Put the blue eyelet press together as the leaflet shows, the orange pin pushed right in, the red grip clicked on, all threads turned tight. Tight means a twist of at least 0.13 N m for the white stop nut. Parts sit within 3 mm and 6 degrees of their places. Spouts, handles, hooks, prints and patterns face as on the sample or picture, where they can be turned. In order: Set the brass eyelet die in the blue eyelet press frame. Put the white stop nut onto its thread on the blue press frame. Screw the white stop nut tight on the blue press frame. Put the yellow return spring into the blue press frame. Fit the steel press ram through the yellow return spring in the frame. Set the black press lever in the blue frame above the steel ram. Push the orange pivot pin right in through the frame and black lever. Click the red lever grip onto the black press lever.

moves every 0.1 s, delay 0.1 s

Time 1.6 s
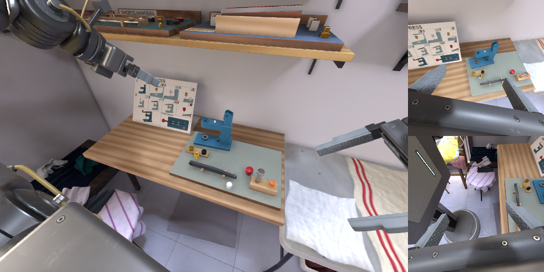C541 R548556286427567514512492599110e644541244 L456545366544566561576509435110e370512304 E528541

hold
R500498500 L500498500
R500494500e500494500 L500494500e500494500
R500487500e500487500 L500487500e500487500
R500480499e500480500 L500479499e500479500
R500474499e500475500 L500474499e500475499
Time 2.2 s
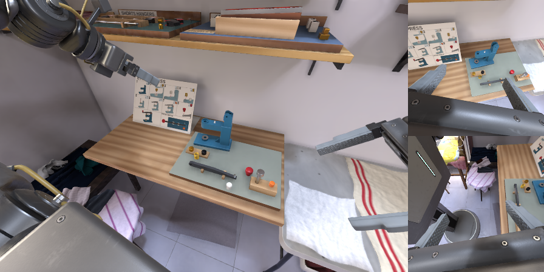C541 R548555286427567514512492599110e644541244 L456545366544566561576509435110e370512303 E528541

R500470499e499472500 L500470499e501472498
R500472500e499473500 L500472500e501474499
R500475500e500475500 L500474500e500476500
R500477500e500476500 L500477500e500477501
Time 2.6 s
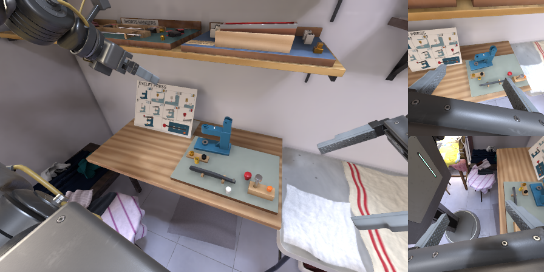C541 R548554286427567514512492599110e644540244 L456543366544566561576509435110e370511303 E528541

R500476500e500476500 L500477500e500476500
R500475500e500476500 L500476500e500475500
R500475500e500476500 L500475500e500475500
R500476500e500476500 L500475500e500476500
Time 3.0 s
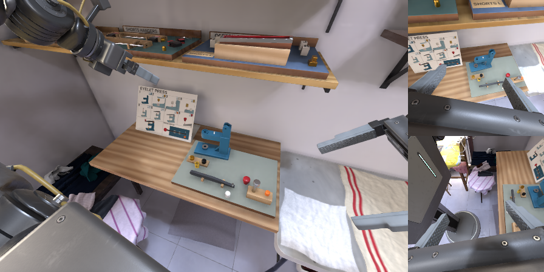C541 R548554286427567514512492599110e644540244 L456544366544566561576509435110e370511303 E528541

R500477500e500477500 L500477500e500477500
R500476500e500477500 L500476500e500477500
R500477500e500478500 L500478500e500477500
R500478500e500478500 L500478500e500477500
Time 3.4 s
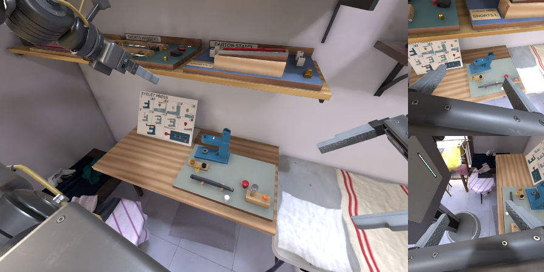C541 R548554286427567514512492599110e644540244 L456543366544566561576509435110e370511303 E528541

R500477500e500477500 L500477500e500477500
R500478500e500478500 L500478500e500478501
R500483500e501481500 L500483499e499481503
R500491500 L500491499e499488502
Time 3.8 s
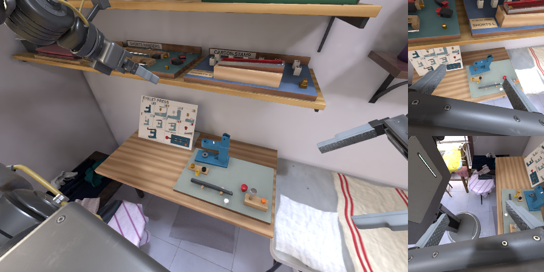C541 R548554286427567514512492599110e644540244 L456543366544566561576509435110e370511303 E528541

L500496500
hold
hold
hold
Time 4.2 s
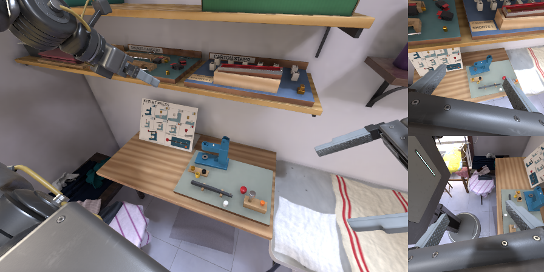C541 R548556286427567514512492599110e644542244 L456545366544566561576509435110e370512304 E528541

hold
R504504500498505499460 L500505501501502499460
R511509500497511497460 L501513504501504498460
R522519501495516496460 L502527509501505496460
R531528501494518495460 L502538514501506495460
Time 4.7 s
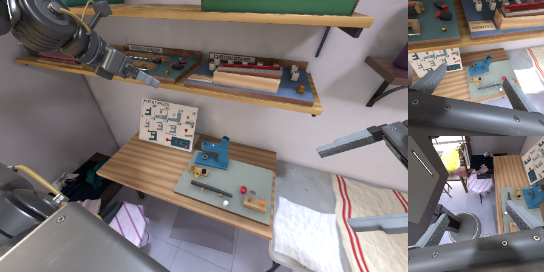C541 R550557286429568517518494598104e644542243 L457547367546565560574509434103e368515305 E528541

R540537501494518496460 L504548516502506495460
R545541500495517496468 L506554516502507496470
R548542499495516496500 L508557514502506496500
R549543498495515496500 L510558512502506496500
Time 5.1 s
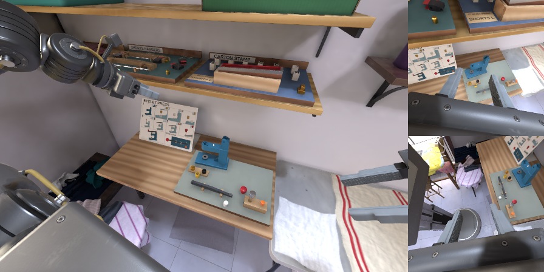C541 R563569286437573527539499592047e650547231 L458563372554561557569506428045e365535312 E528541

R547543498496513496500e509514460 L511557511502506496500
R547543499496513496500e507509460 L512557509501506496500
R547542499496512496500e505510463 L514556507501505496500e504551499
R548542499496512497500e503514467 L517556505502505495500e506552496
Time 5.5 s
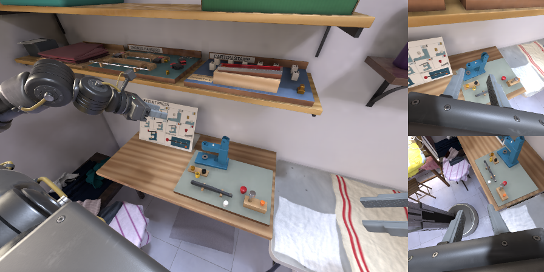C541 R581585286447578533555502583044e653553217 L462585377562557554563504423044e364560315 E528541

R548543498496512497500 L520556503502506495500
R548543498496512497500 L522556501502507495500
R547543498496512496500 L524555498502507495500
R547542499497512496500 L525554496502507495500
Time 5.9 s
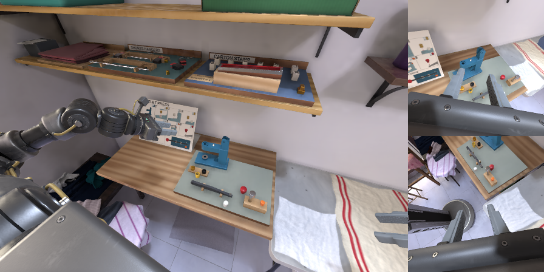C541 R599602286455581537568504574044e654558205 L469607378569552550557502418044e367581314 E528541

R547543499497513496500 L527553493502507495500
R548543498496513497500 L528551492502508495500
R547543497496513497500 L527548490503509494500
R548542498496514496500 L525542490503509494500
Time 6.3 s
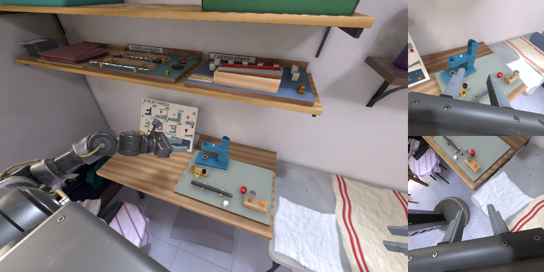C541 R617618285464585539579504562044e654563198 L479627376577546544549501413044e376603309 E528541

R548542498496515496500 L519533491502509494500
R547541498495516495500 L512521494502507495500
R544539498495517495500 L505510498501504496500
R539535498494518495500 L501504499501502498500
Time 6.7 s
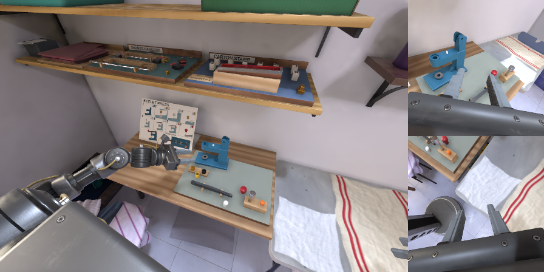C541 R634634284476588540589504546044e653567196 L486640373585539536539500408044e382614305 E528541

R529525499495518496500
R519516500496516496500
R509507500497510497500
R503502500
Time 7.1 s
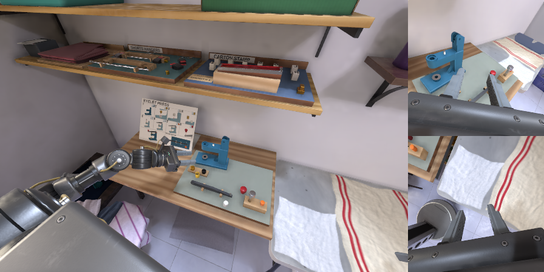C541 R647644284489592537597501525044e653571198 L487641372586537535538500407044e382615304 E528541

hold
hold
hold
B500500497
B500500486
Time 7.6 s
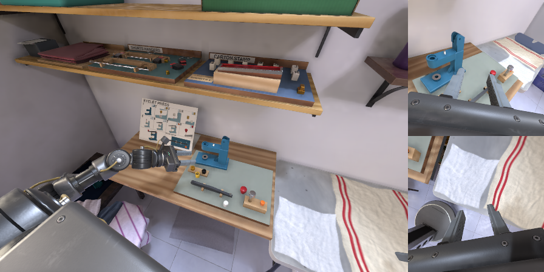C541 R648645284492593536598500521044e653571198 L487641373586537535538500407044e382615304 E528541

R500500500 B500500471
R501500498 L502499499 B500500455
B500500442
R502500497 L503499499 B500500432
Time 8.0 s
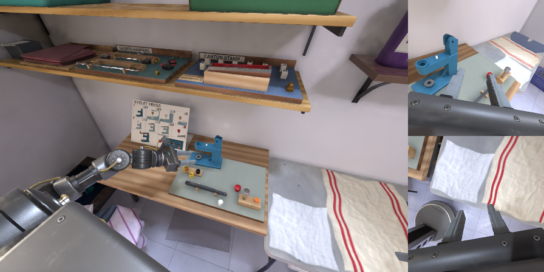C541 R648645283492593536598500521044e653571198 L487641372586537535538500407044e383615304 E528541

L502500499 B500500426
R500500499500501500500 L501500500 B500500423
B500500424
B500500430
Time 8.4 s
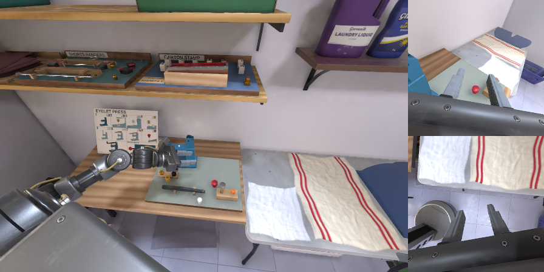C541 R648645283492593536598500521044e653571198 L487641372586537535538500407044e383615304 E528541

B500500438
B500500448
L499500500 B500500462
R499499502 L498500500 B500500477
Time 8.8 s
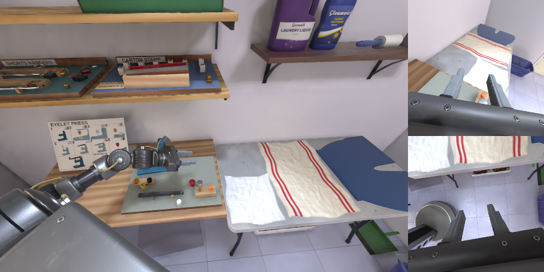C541 R648645283492593536598500521044e652571198 L487641373586537535538500407044e383616305 E528541

L497500500 B502500491
R498499503500499500500 L497500500 B511500500
R499500502 B524500502
B539500501
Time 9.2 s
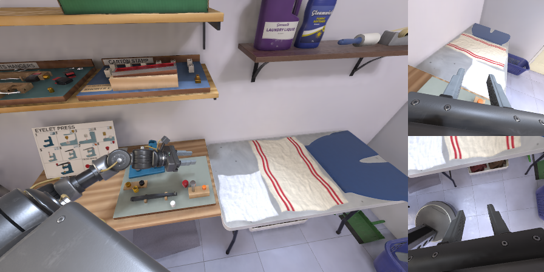C541 R648645284492593537598500521044e653571199 L487641373586537535538501407044e383615305 E528541

B551500500
B560500500
B564500499
B564500499
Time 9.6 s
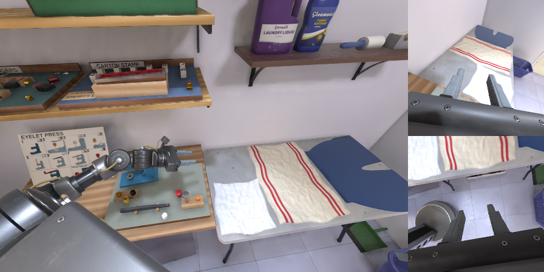C541 R648645284492593537598500521044e653571199 L487641372586537535538500407044e382615304 E528541

B559500500
B552500500
B541500500
B528500500
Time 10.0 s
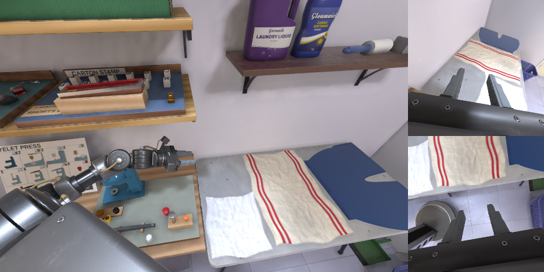C541 R648645283492593536598500521044e652571198 L487641372586537535538500407044e382615303 E528541

B513500500
B503500504
B499500512
B499500524
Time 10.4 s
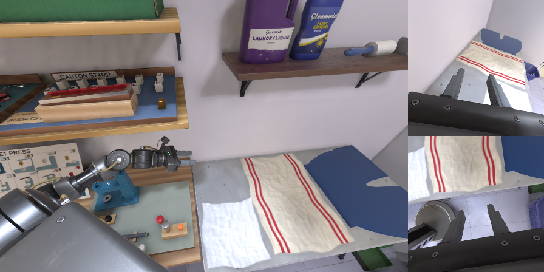C541 R647645283491593536598501521044e652571198 L487641372586537535538500407044e382615303 E528541

L499501502 B500500535
R500501504 B500500544
R499501504 L499501503 B500500553
L498500499 B500500560
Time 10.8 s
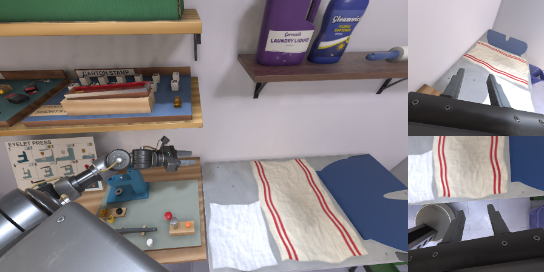C541 R648645284492593537598500521044e652571198 L487641372586537535538500407044e382615304 E528541

B500500567
B500500573
R500500501 L499500501 B500500578
B500500582
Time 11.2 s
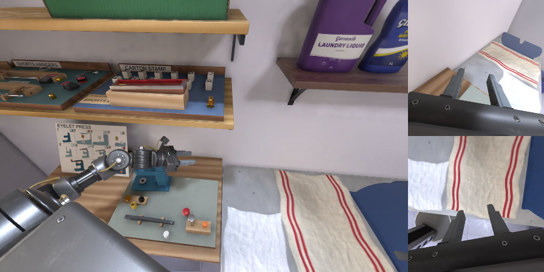C541 R647645284492593537598500521044e653571199 L486641372586537535538500407044e382615304 E528541

B500500586
B500500586
L499499499500499500500 B500500585
B500500584
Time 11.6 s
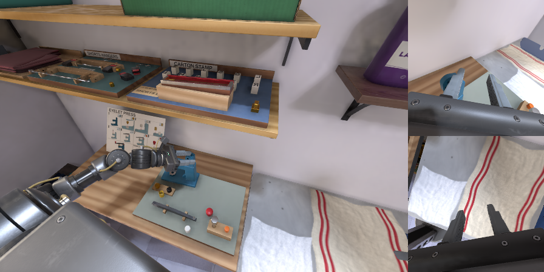C541 R647645284492593536598500521044e653571199 L486641372586537535538500407044e382615304 E528541

B500500581
B500500577
B500500572
B500500566
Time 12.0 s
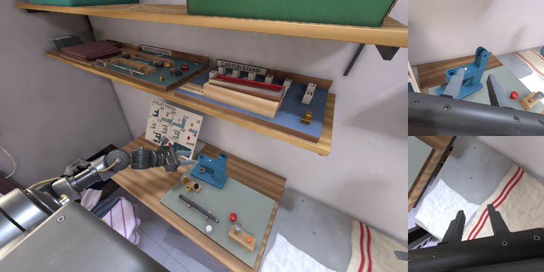C541 R647645284492593536598500521044e653571199 L486641372586537536538500408044e382615304 E528541

B500500558
B500500550
R501500498 L501500499 B500500540
L502500499 B500500531
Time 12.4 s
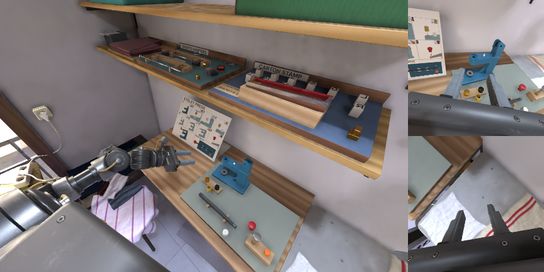C541 R648645284492593536598500521044e653571199 L486641372586537536538500408044e382615304 E528541

B500500521
L502499500500501500500 B500500511
R501500498
hold
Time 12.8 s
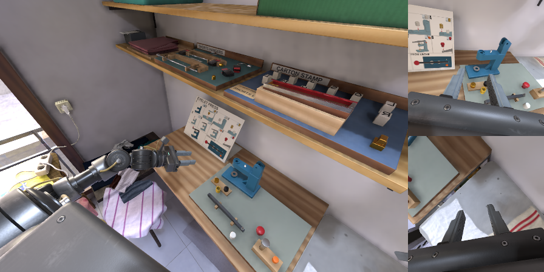C541 R648645284492593536598500521044e653571199 L487641372586537535538500408044e382615304 E528541

hold
hold
hold
hold
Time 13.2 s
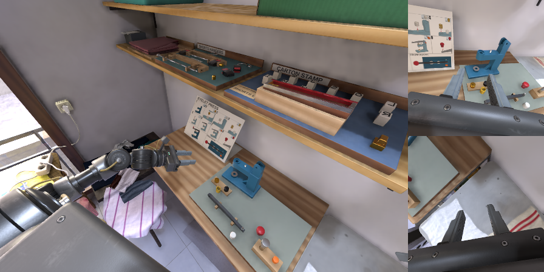C541 R648645284492593536598500521044e653571198 L487641372586537535538500407044e382615304 E528541

E488507
E461523
E430542
E408555
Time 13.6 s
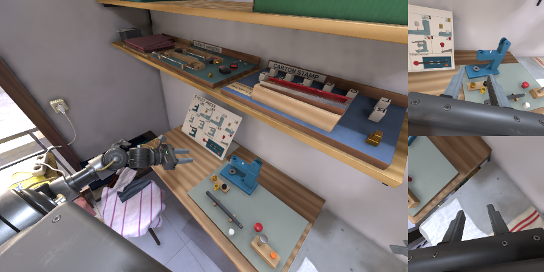C543 R645645290490593536597500525044e654570205 L481640372584537538541500409044e379615300 E526543

E409555
E432541
hold
hold
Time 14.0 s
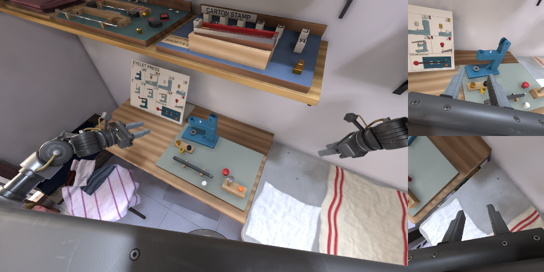C555 R616641339478593530582500557044e653566263 L433636359566537565570500429044e363610256 E505555

hold
hold
hold
hold
L502505501498500502500
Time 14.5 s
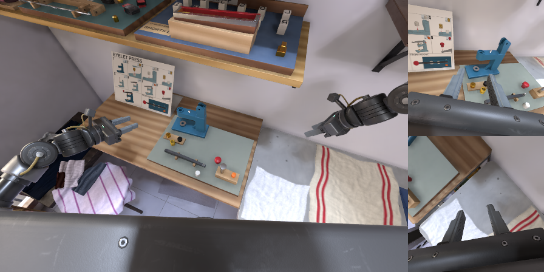C557 R609640346477593529578500562044e651566272 L425636356562537569574500433044e361610249 E502557

L504512502496501504500
L508525505494501505500
L510535507494501506500
L515545509494502506500
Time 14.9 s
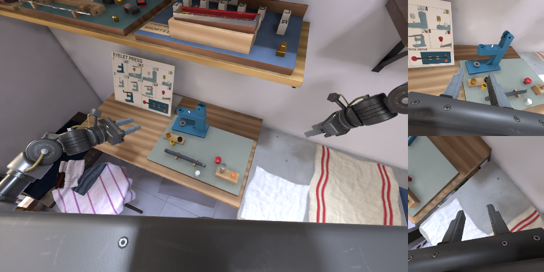C557 R609640346477593529578500562044e651566272 L427642357561544566574500432044e362610252 E502557

L516550511494502506500
L518553512494501506500
L519553513494501506500
L520551514494501506500
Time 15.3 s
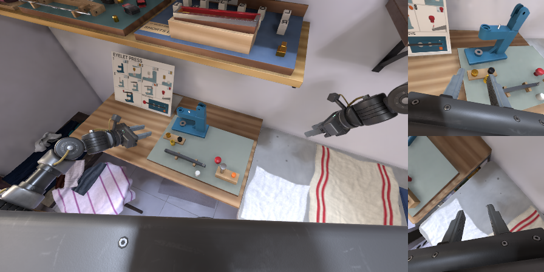C557 R609640346477593529578500562044e651566272 L433661361558553561572501431044e370617259 E502557

L521549516494501506500
L521543517494501505500e533515527
L520537518495501504500
L516526514496500503500
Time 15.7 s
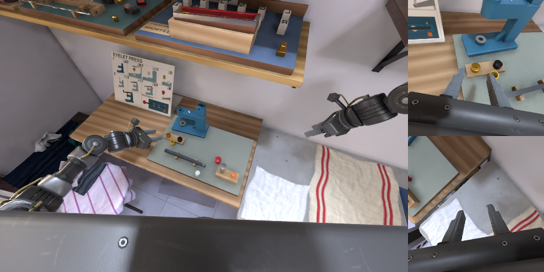C557 R609640346477593529578500562044e651566272 L441678367556561556571500429044e381623269 E502557

L510516509498500503500
L505506504
L501502501
hold
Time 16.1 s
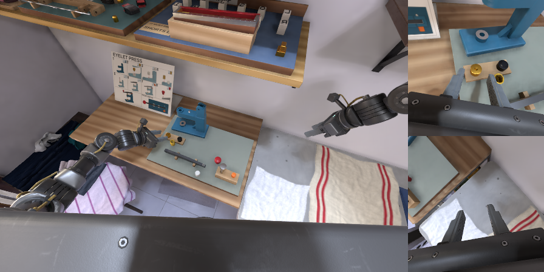C557 R609640346477593529578500562044e651566272 L445684370554564554571500429044e388625275 E502557

hold
hold
L503504504
L507508507
L511512510
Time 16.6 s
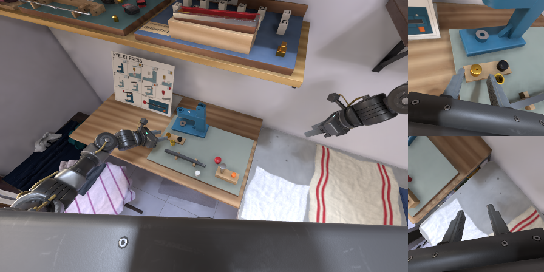C557 R609640346477593529578500562044e651566272 L445685371554564554571500429044e388625275 E502557

L511513511
L511513509
L508510508
L505506504
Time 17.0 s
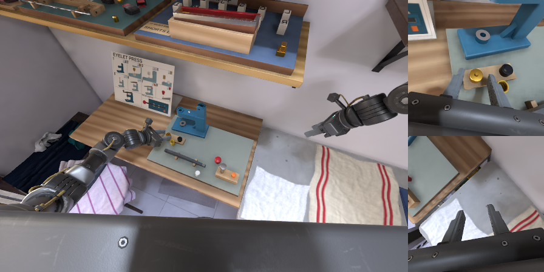C557 R609640346477593529578500562044e651566272 L449689374554564554571500429044e394626280 E502557

hold
L500500500
L500499500500500500460
L500500500500500500460
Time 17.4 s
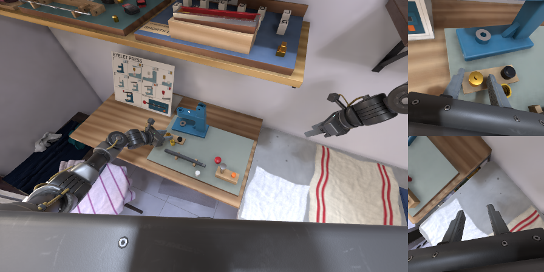C557 R609640346477593529578500562044e651566272 L451691376554564554571500429044e396626281 E502557

L500500500500500500460
L500500500500500500460
hold
hold
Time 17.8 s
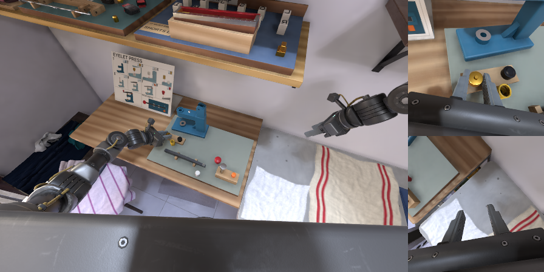C557 R609640346477593529578500562044e651566272 L451691376554564554571500429025e396626281 E502557

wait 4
L500494500
L501488501
L505482506
L512479514500501500500
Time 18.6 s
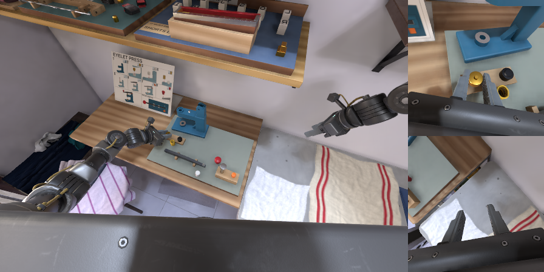C557 R609640346477593529578500562044e651566272 L451688376554564554571500429025e395626281 E502557

L523481526500502500500
L532486534500503500500
L536491536
L535493533500502500500
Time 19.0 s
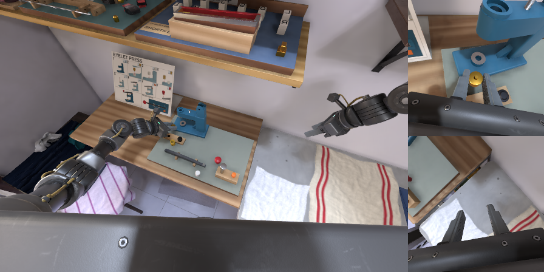C557 R609640346477593529578500562044e651566272 L460682386556564553569500428025e400623290 E502557

L528497524
L518500515
L507502506
L502501502
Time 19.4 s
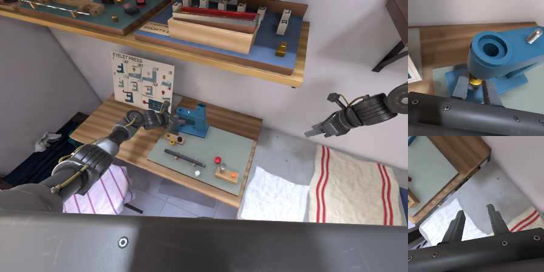C557 R609640346477593529578500562044e651566272 L469681394556564552568500427025e411619301 E502557

hold
hold
hold
L500502499
L500504499
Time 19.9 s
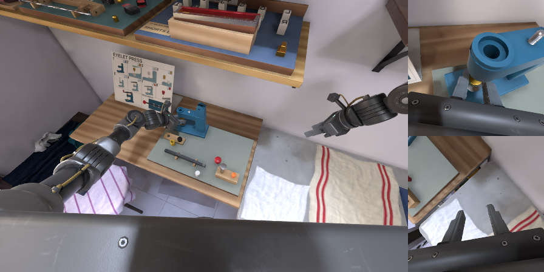C557 R609640346477593529578500562044e651566272 L469681395556564552568500427025e412619301 E502557

L500507499
L500507500
L500508500
L500507500
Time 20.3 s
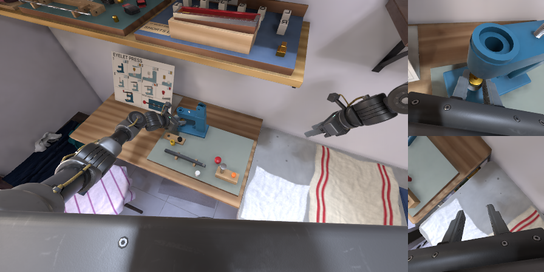C557 R609640346477593529578500562044e651566272 L470684394556564552568500427025e413619302 E502557

hold
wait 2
L500500500500500500513
hold
hold
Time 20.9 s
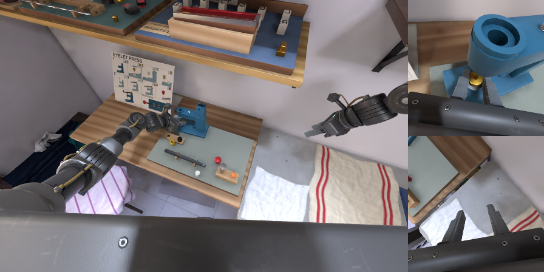C557 R609640346477593529578500562044e651566272 L470686394556564552568500427025e414619302 E502557

hold
L499500499
L496497497
L492493493499500500506
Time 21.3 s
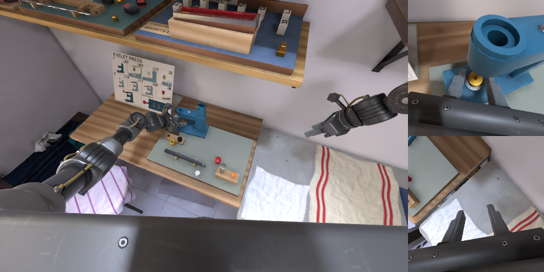C557 R609640346477593529578500562044e651566272 L470685394556564552568500427038e414619302 E502557

L487485485497500503500
L485480475494499506500
L490479462491499510500
L499481452488499512500
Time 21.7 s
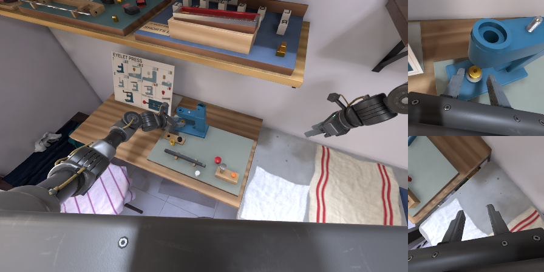C557 R609640346477593529578500562044e651566272 L466681389554568550568500427044e406620298 E502557

L509486446488500513500
L517490445488500512500e501505494
L522494444488500511500e511507497
L525495445489499511500
